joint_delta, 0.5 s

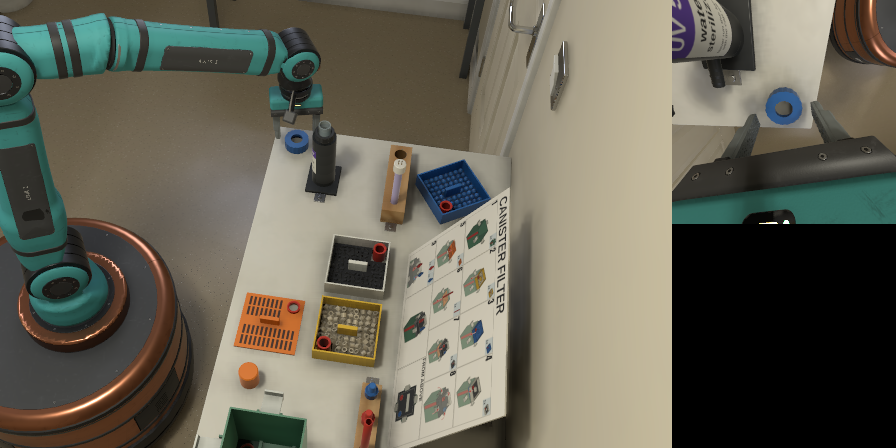R joints -9 2 110 0 68 -74, 644 88 47, 0 0 -100, -99 13 0, 72. Camera 424 -1009 1294, 16 55 -82, 97 -24 3

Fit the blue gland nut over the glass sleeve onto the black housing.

R500502506500491500500
